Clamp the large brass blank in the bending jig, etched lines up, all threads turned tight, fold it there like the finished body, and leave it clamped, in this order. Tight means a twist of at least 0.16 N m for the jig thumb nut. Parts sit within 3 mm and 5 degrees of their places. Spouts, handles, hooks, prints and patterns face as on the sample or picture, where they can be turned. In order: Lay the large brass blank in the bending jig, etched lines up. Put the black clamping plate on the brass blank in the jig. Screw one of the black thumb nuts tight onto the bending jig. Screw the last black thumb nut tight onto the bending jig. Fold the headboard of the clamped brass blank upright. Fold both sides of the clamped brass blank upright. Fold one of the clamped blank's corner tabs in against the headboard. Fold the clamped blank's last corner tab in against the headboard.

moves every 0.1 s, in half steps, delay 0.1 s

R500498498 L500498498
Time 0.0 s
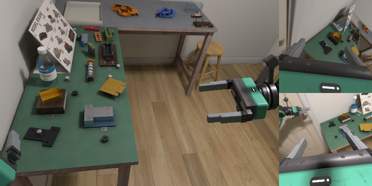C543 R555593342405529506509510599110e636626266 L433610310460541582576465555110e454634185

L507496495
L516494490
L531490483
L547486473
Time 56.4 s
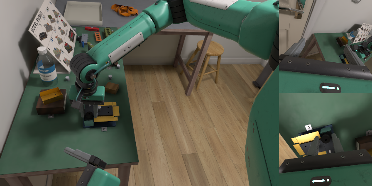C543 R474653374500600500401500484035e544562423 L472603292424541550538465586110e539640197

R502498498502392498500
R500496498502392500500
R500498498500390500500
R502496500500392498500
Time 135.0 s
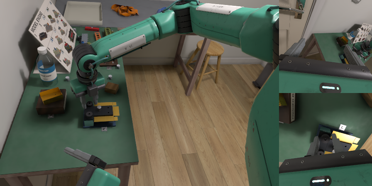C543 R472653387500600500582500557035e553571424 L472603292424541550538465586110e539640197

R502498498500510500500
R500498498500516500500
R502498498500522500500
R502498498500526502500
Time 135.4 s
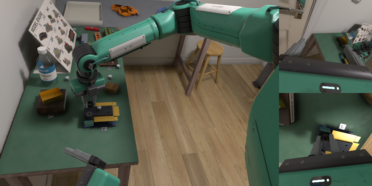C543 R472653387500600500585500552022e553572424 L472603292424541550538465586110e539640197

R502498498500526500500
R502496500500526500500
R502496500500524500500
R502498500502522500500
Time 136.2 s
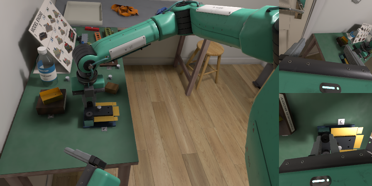C543 R472653387499600501596500528021e554573424 L472603292424541550538465586110e539640197

hold
R502498500500504500520
hold
hold
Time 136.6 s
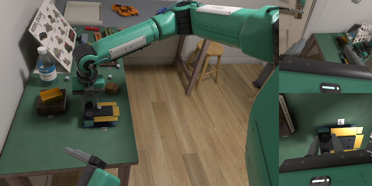C543 R472653387500600500597500526041e554573424 L472603292424541550538465586110e539640198

hold
hold
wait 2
R500496498e507526493
Re514548488
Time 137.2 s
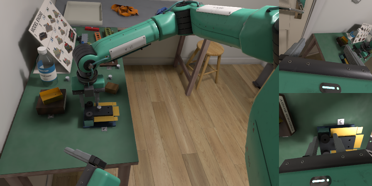C543 R472653387500600500597500525041e554573424 L472603292424541550538465586110e539640197

Re517554484
Re515554482
Re514554478
Re512554476
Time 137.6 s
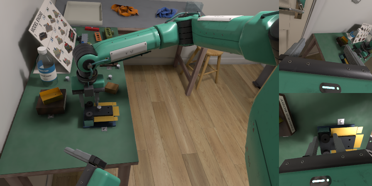C543 R472653387500600500597500526041e557584421 L472603292424541550538465586110e539640198

Re510554473
Re511556469
Re509556465
Re508556463
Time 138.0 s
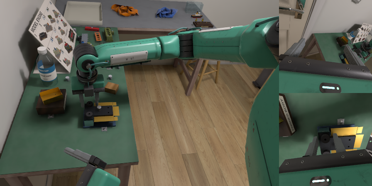C543 R472653387500600500597500525041e561595415 L472603292424541550538465586110e539640197

R501498496e504556458
R501496496e503554456
R500490498
R502482498
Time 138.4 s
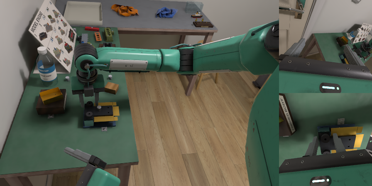C543 R472653387500600500597500525041e562607407 L472603292424541550538465586110e539639197

R506464501504496501500
R512450500506490503500
R520448501513480506500
R530454503521468507500
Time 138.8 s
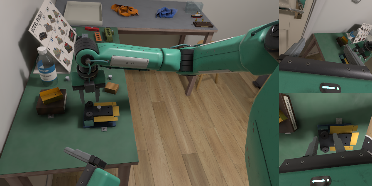C543 R473646388499600502596501529041e563606408 L472603292424541550538465586110e539640198

R542466504525458510500
R552476506526454514500
R558484503526454518500
R560488503523454520500
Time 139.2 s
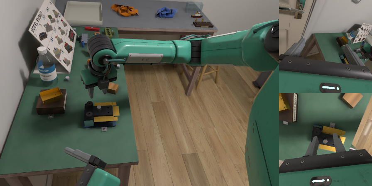C543 R481639389487598518583501555041e572599416 L472603292424541550538465586110e539640197

R558492503521452521500
R559494501521452523500
R557496499518452525500
R555498496514454526500
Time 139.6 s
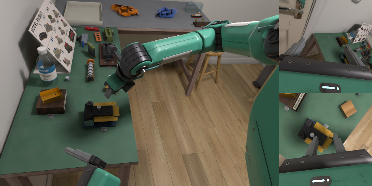C543 R494637390463590526558500581041e592585425 L473603292424541550538465586110e539640197

R539498496509468520500
R519500495505484509500
R509502497501492504500
R508500499501492504500
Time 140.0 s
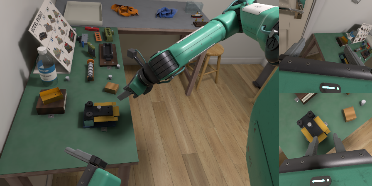C543 R502637389446581521536500593041e605568430 L473603292424541550538465586110e539639197

R510500498501492506500
R511498496501492506500
R506500489499492504500e521510495
R504500486499490504500e537542481
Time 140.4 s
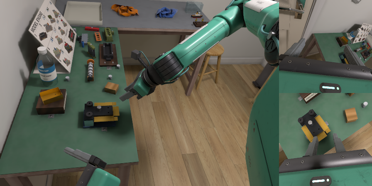C543 R504637389441579518530501595041e607563431 L473603292424541550538465586110e539639197

R510502498501492504500e555550474
R515500506503494505500e557542472
R514500504503494507500e549534473
R510500500503494507500e542528476
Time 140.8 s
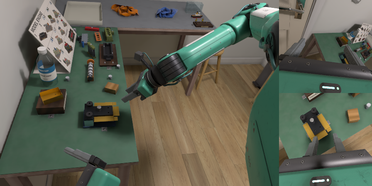C543 R506638388438577515524501597041e617571426 L472603292424541550538465586110e538640197

R515506496503486509500e558536462
R523516493502474516500e587538447
R531524495503468523500e589520447
R523532493502466525500e563508461
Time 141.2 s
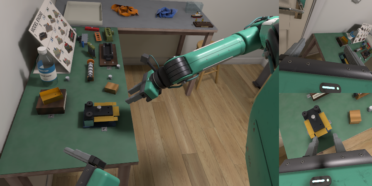C543 R509640388431572508512501599041e631578418 L472603292424541550538465586110e539639197

R508542489500464524500e530508478
R492546489499472518500e502522488
R481544491500484510500e485534492
R481534493
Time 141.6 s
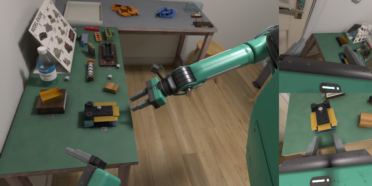C543 R512649387420559490488500599041e639581412 L472603292424541550538465586110e538640198

R487522494500498502500
R493510495
hold
hold
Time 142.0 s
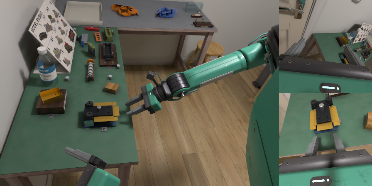C543 R508655386419557488485500599041e636587411 L472603292424541550538465586110e539639197

R498502498500500500478e501510494
R492506499e498520490
R486514498e492530487
R480520497500502500500
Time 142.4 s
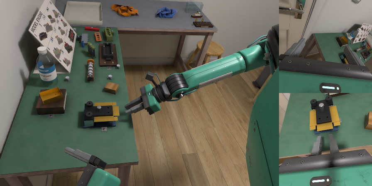C543 R507656386419557488485500599019e635589410 L473603292424541550538465586110e539639197

R476516496e485542479
R477510494e487538480
R483500495
R490492496502500500500
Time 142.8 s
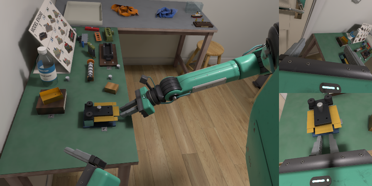C543 R502660385419557488486500599019e633597406 L472603292424541550538465586110e538639197

R498484498e503508492
R500480498e507506491
R498474498e505504493
R494474497e501504494
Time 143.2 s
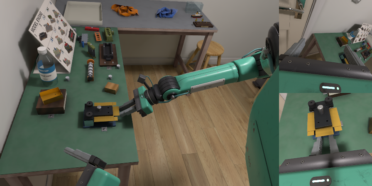C543 R501658385419558489486500599019e633599404 L472603292424541550538465586110e538640197

R490476496
R486478496
R484482496
R483484495
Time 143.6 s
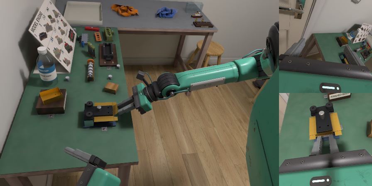C543 R499654385419558489486500599019e632600404 L473603292424541550538465586110e539639197

R484488496
R488490496
R492492497
hold
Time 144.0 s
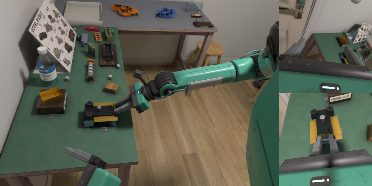C543 R497653385419558489486500599019e631601404 L473603292424541550538465586110e539639197

hold
hold
hold
R494494497
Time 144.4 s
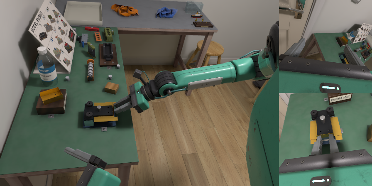C543 R497653385419558489486500599019e630601404 L473603292424541550538465586110e539639197

hold
R494496497
R494496497
hold
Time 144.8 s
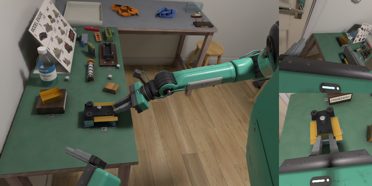C543 R496653385419558489486500599019e630602404 L473603292424541550538465586110e539639197

hold
hold
R502496498500500502540
R508496499500500502540
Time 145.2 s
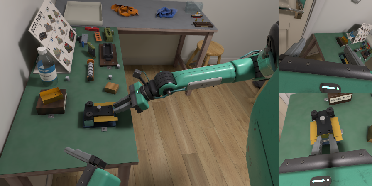C543 R496653385419558489486500599019e630602404 L473603292424541550538465586110e539639197

R522500499500500500540
R530504501500500500536
R528512502
R518520503
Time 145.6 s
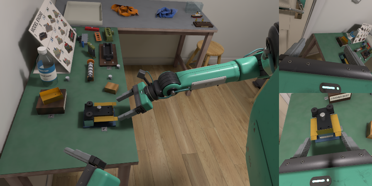C543 R501653385419557488486500599086e633599404 L472603292424541550538465586110e539639197

R504526499
R490528496
R479524495
R473518494
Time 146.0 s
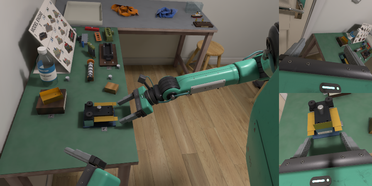C543 R500659385419557488486500599086e634601402 L472603292424541550538465586110e539639197

R473512494e472522498
R473504494e474518500
R479492495e482512501
R486484496e490506502
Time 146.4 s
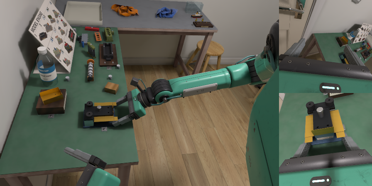C543 R494662384419558488486500599086e628606402 L472603292424541550538465586110e539639197

R488472496e493500505
R488464496e495496505
R492466497e497494506
R492460497e499492508
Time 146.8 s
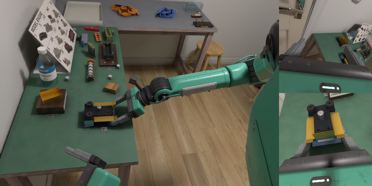C543 R494660384420559489486500599086e627606402 L472603292424541550538465586110e538640197

R492450497e498490510
R490444496e501488508
R488450496e499492508
R486458496e497494506
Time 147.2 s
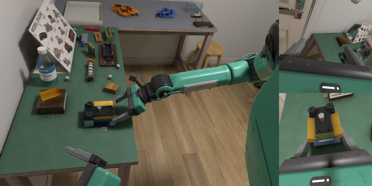C543 R495657384421561489486500599086e628605403 L473602292424541550538465586110e538640197

R484466496e497498504
Re496500501
hold
hold
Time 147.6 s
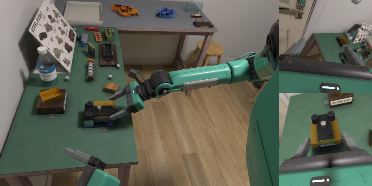C543 R492652384419558489486500599086e627604403 L472603292424541550538465586110e539639197

R502496498500500502490
R502494498500500502460
hold
hold
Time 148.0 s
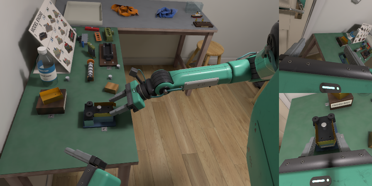C543 R492651384418556489486499599050e627604403 L473603292424541550538465586110e539639197

R504506499500500498493
hold
hold
R504506499500500498511
hold
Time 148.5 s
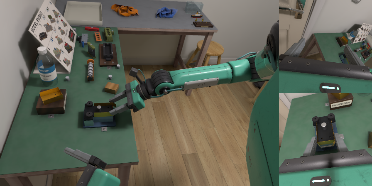C543 R492651384418556488486499599054e627604403 L472603292424541550538465586110e539639197

hold
hold
hold
R506500499
R512502500
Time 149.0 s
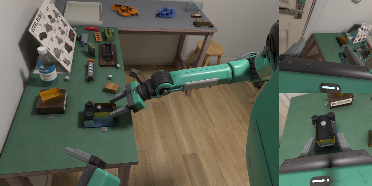C543 R493652384419557489486499599061e628604403 L472603292424541550538465586110e539639197

R518506501
R520508501
R522508501
R520508501
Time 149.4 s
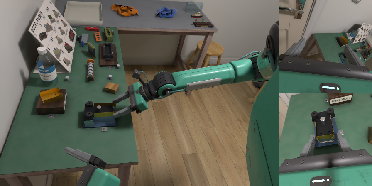C543 R496653384419557488486499599061e630602403 L473603292424541550538465586110e539639197

R512504500
R506502499
hold
hold
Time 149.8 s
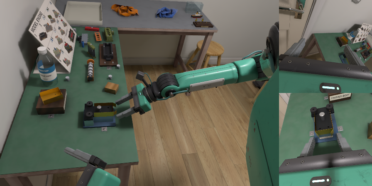C543 R499655385418557489486499599061e633601403 L472603292424541550538465586110e539639197

R502498498
hold
R500498498500500500469
hold
hold
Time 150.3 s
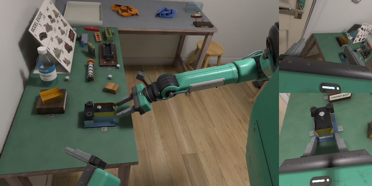C543 R499655385419557488486500599039e633601403 L472603292424541550538465586110e539639197

R502498498500500500497
R500498498500500500490
hold
R500496498500502500510
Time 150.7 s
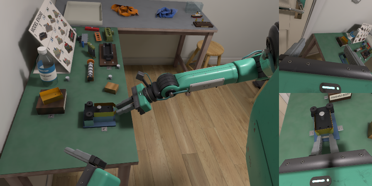C543 R499655385419557488486500599020e632601403 L472603292424541550538465586110e539639197

hold
R502498498500500500500
hold
hold
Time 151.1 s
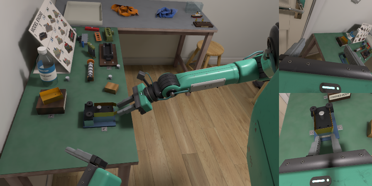C543 R500655385419557489486500599030e633601402 L473603292424541550538465586110e539639197

R494500497
hold
R492500497
R488498496
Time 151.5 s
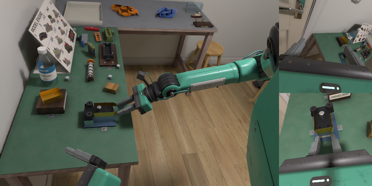C543 R500655385419557488486500599029e633601403 L473603292424541550538465586110e539639197

R484498496
R481498495e484512502
R477498494
R475498494
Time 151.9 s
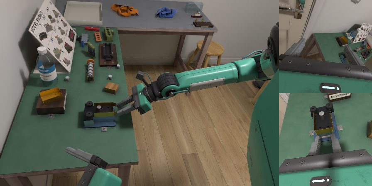C543 R499655385419558489486500599029e632601403 L473602292424541550538465586110e538640197

R475498494
R475498494
hold
hold
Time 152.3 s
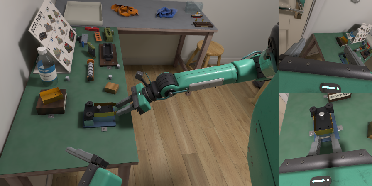C543 R498655385420558489486500599029e631602403 L473602292424540550538465586110e538640197

hold
hold
R475498494
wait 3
R473498494
hold
hold
R473498494
hold
hold
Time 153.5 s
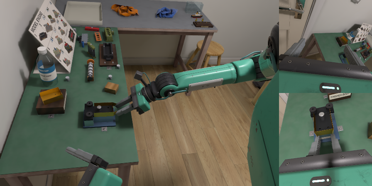C543 R498655385420559489486500599029e631602403 L473602292424540550538465586110e538640197

R473496494
R471496493
hold
hold
R471496493
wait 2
R475496494
R481496495
R488496496
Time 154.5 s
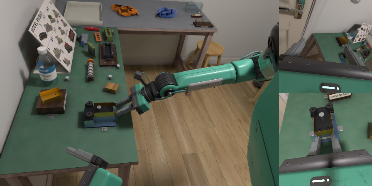C543 R498655385420559489486500599029e630602403 L473602292424540550538465586110e538640197

R496496497
R500498498
R503498496
R503498496500500502497
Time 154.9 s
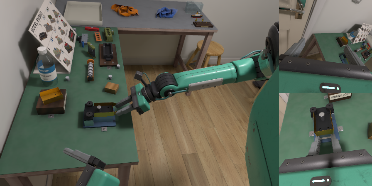C543 R498655385419558489486500599030e631601403 L472603292424541550538465586110e538640197

R503498496500500502509
hold
hold
hold
hold
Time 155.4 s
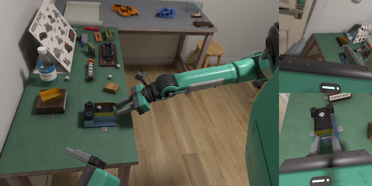C543 R498655385419557489486500599029e632602403 L472603292424541550538465586110e538640198

R510496500500500500540
R518492501
R531486497
R547476487500498498500
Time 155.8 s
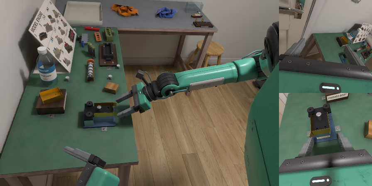C543 R499655387419557490487500599069e633601403 L472603293424541550538465586110e538640198

R553460496501498492500
R550456506500498486500e525426534
R547452509500498486500e523420536
R544448505502500486500e525430524
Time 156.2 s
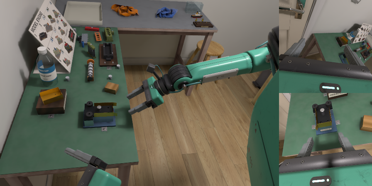C543 R511646387423563489486500599069e641590405 L473603292424541550538465586110e539639197

R538452500502500490500e528456502
R528460500e530480486
R520472501e525496482
R512482500e517502484
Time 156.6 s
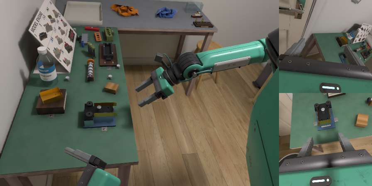C543 R518637387427567489486501599069e647580407 L473603292424541550538465586110e539639197

Re507504491
R502496498
hold
hold
R493506503502500502460
